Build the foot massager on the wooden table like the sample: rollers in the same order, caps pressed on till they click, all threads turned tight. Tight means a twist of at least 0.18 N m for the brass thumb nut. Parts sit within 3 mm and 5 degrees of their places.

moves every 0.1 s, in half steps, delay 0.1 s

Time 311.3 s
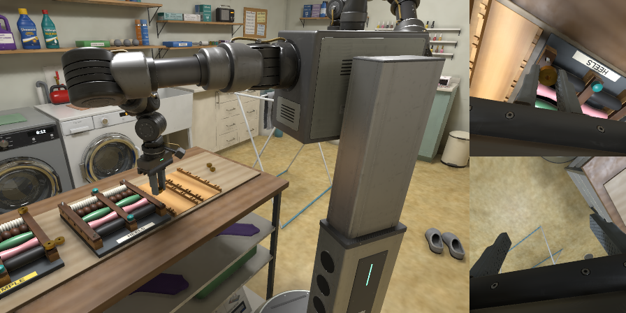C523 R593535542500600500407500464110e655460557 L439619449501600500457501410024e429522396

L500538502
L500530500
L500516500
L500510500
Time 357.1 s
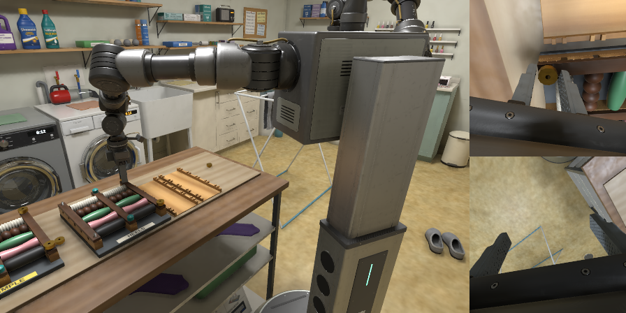C523 R593535542500600500407500464110e655460557 L396628488500600500551500414031e419522443

L500504500500450500500
L500502500500404500500
L502500500500376500500
L502500500500370500500
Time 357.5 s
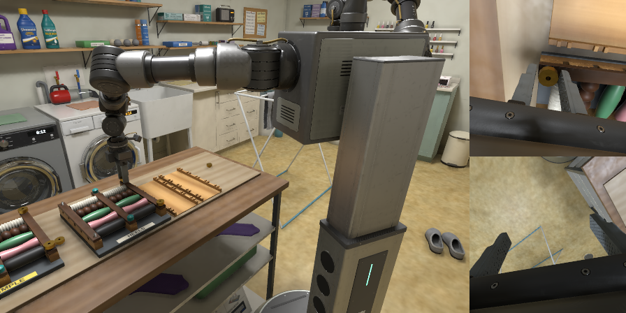C523 R593535542500600500407500464110e655460557 L396629487500600500582500442031e419524442

L500498500500370500500
L500500500500370500500
L500500500500368500500
L500500500500368500500
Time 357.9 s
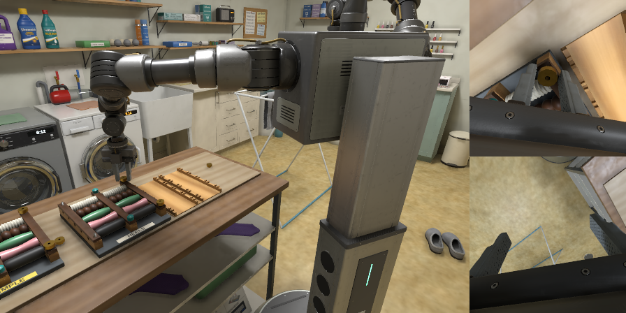C523 R593535542500600500407500464110e655460557 L396628488500600500596500528031e419527441

L500500500500370500500e501504496
L500500500500370500500
L500500500500370500500
L500500500500370500500
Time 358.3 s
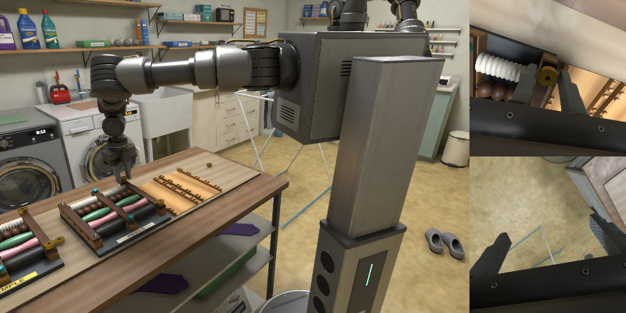C523 R593535542500600500407500464110e655460557 L396628488500600500538500592031e419529440

L502500500500370500500
L502498500500370500500
L500498500500368500500e498504502
L500500500500370500500
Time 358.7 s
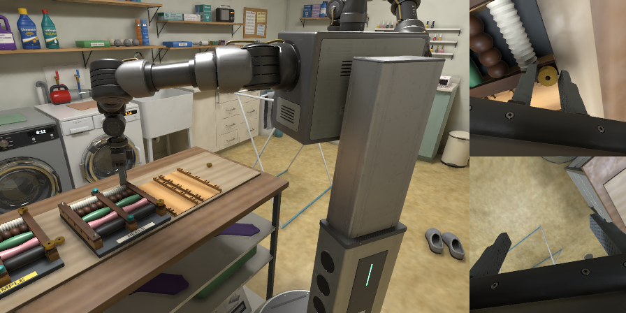C523 R593535542500600500407500464110e655460557 L396628487500600500462500592031e419530439

L500500502500370500500
L502500500500370498500
L500500500500368498500
L500500500500370500500
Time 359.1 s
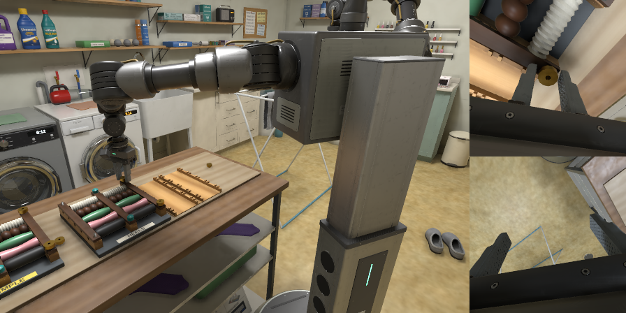C523 R593535542500600500407500464110e655460557 L396628488500600500401500516031e420532439

L500500500500370500500
L500500500500370500500e500502500
L500500498500368500500
L500498502500376500500
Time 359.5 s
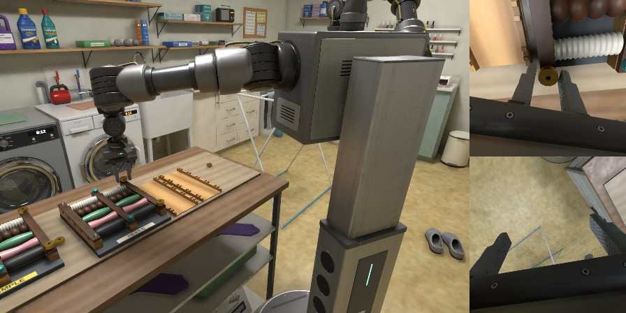C523 R593535542500600500407500464110e655460557 L396629488500600500426500433031e420533438

L502500500500408500500
L502500500500444500481
L502500498500474500500
L500498500
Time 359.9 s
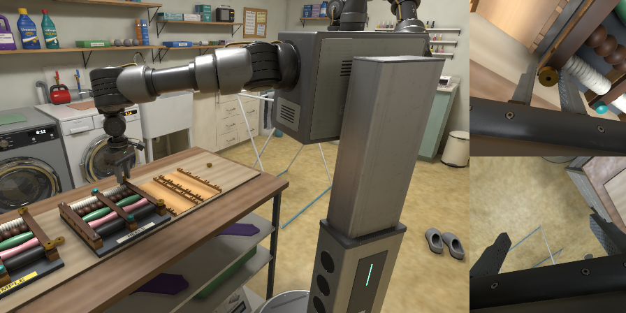C523 R593535542500600500407500464110e655460557 L396629487500600500474500404031e420534438

hold
hold
hold
L500500500500508500500
L500500500500548500500
